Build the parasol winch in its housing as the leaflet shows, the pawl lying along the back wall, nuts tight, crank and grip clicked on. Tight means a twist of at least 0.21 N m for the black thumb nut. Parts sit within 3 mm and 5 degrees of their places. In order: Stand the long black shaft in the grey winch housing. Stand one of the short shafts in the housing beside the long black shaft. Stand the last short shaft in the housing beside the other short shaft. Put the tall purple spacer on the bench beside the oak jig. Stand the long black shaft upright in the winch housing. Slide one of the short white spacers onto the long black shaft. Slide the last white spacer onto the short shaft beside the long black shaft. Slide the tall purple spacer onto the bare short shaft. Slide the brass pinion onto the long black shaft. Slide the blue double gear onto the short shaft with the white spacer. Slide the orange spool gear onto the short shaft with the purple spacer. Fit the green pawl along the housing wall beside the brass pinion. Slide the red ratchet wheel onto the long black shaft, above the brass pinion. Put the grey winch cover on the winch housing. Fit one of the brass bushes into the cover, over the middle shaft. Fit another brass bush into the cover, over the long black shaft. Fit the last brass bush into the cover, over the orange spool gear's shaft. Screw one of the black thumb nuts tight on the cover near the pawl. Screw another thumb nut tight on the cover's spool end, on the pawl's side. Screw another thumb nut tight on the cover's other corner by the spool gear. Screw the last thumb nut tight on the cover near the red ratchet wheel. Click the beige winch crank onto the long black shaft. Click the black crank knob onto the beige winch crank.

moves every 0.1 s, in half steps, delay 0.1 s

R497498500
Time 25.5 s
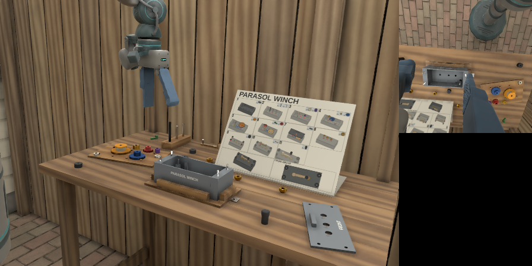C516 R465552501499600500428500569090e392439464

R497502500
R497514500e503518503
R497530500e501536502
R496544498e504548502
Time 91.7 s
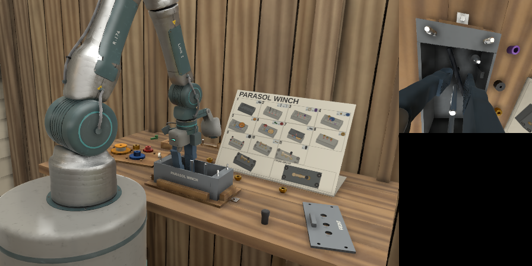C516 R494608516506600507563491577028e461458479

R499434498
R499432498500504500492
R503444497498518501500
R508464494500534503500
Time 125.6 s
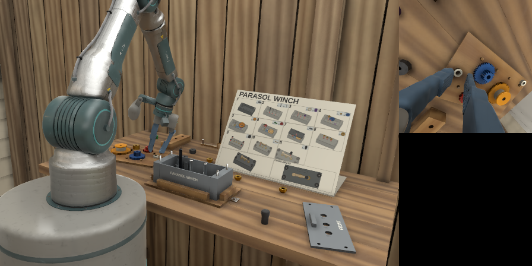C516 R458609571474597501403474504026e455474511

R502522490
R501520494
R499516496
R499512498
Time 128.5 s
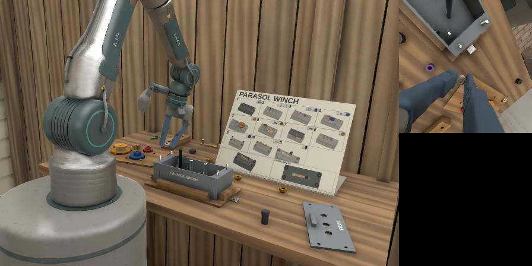C516 R473593540474597500403474497017e456460488

R544460411497494500500
R539464420497494500500
R533470435497494500500
R522480454
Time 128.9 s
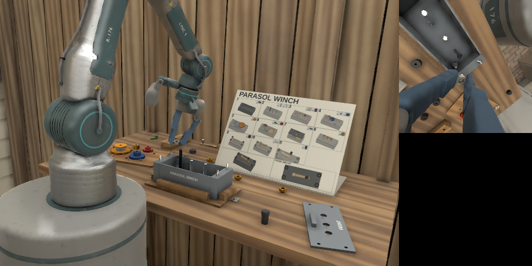C516 R481585523474597499404474493017e455455474

R513488472
R506494485
R501496494499498498500
hold
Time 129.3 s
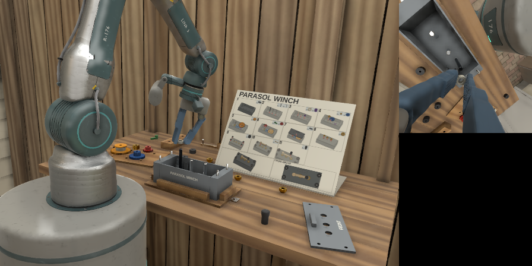C516 R484583518474597498404474492017e454454470

hold
hold
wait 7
R500502490
R502504480
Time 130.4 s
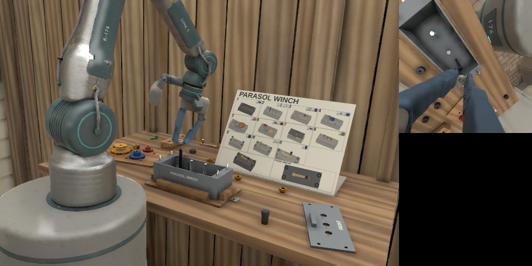C516 R484583518474597498404474491017e454454470

R502510478
R501514482
R500516490
R499514496
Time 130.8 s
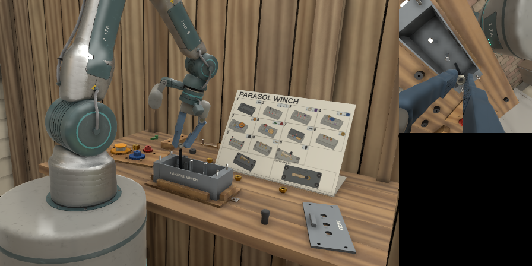C516 R485585514474597498404474491017e454454469

R499514498
R499512498
hold
R499500498
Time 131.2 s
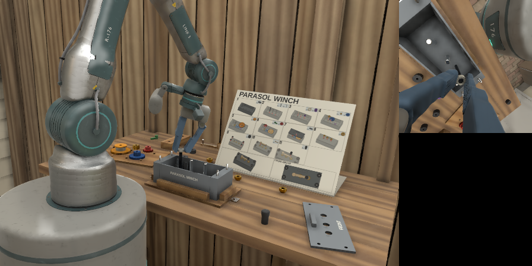C516 R485589514474597498404474492017e456455471

hold
hold
R499508498500500497500
R499516498501500492500
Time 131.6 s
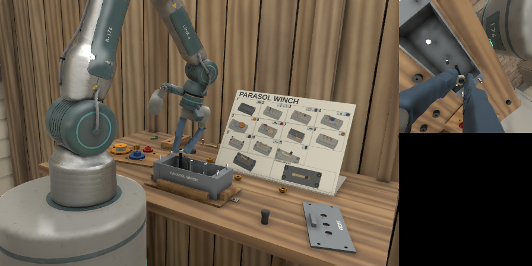C516 R485589514475597498404474491017e456455471

R499522498502500480500
R502524499502500470500
R499530498503500475500
R500540500502500483500
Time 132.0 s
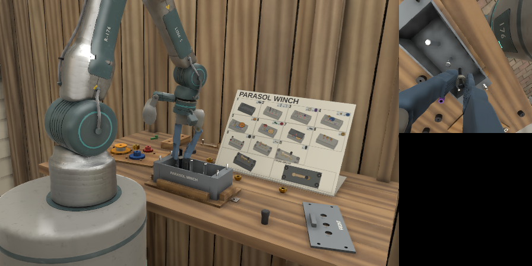C516 R485595514490599499401490491018e454455471

R502556499
R500560500
R499550498
R497530497502500499507
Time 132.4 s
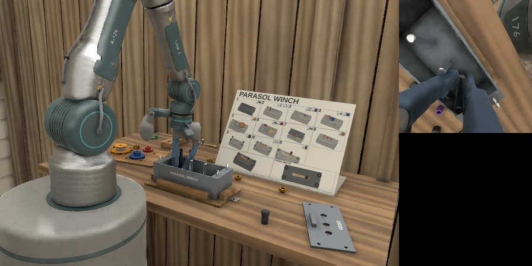C516 R485607514494600499401494491016e459458479

R497512497
hold
hold
R499502498
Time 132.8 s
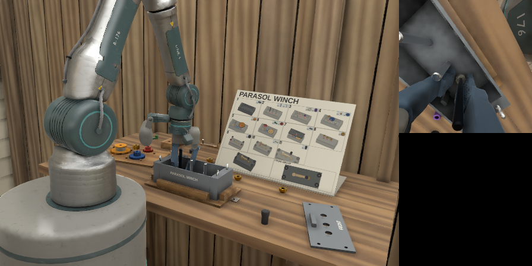C516 R485609514495600499401495491023e461459481

hold
hold
hold
R499488498502500496500
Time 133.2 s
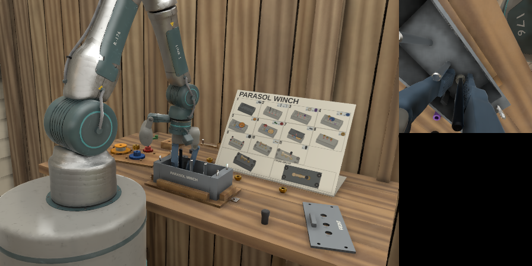C516 R485609514495600499401495491023e461459482

R499472498502500493500
R496444498
R499420498
R499404498
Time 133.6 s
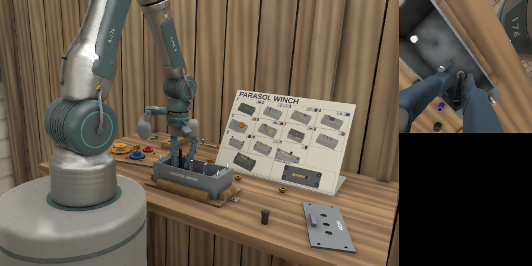C516 R485601514498600500400498491023e456456476

R496404501498502501503
R480424513498504501500
R460452527498506504500
R435484544499508506500
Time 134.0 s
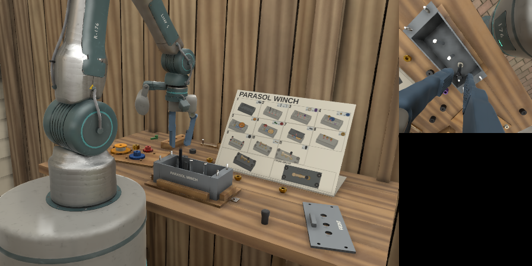C516 R482584516498600500400498493026e444452463

R418510558501510507500
R409522563500512510500
R408524564500514510500
R408524564502512509500
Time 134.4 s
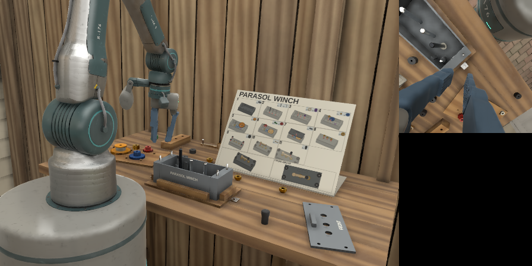C516 R465586528493600499400493501026e442452467

R406524562503512510500
R406522562503514510500
R409522563503514510500
R408524564503512510500
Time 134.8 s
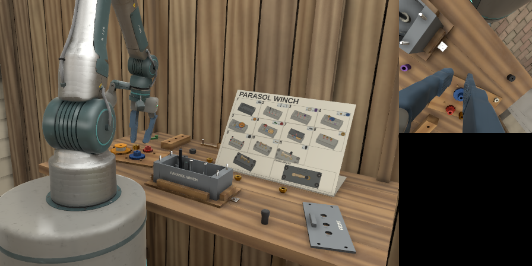C516 R445591542488599501401488511026e441455478

R408524564503512510500
R408522564503512510500
R409522563504512512500
R409522563504514512500
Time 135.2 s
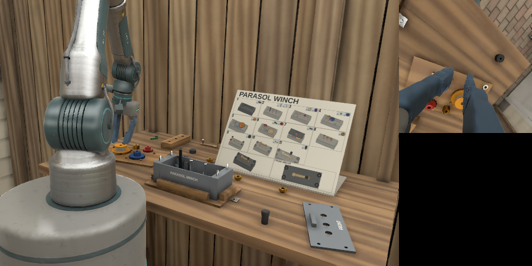C516 R426597556483598503404482520026e436459491

R412522563505514509500
R418520558503512507500
R429516549503510507500
R451510534503506507500
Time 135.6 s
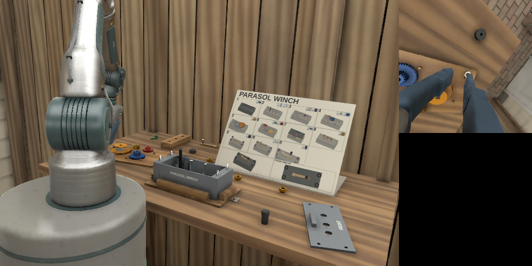C516 R408602569478597506407477528026e429465502

R471506521504504505500
R486502508
hold
hold
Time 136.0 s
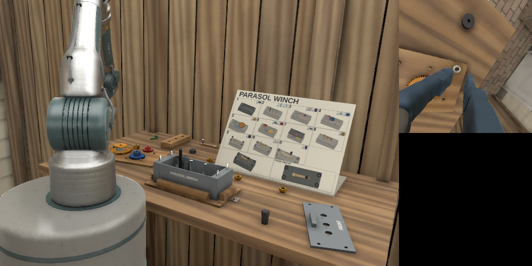C516 R402603573476597508408475531026e426468506

hold
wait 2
R502496496
hold
hold
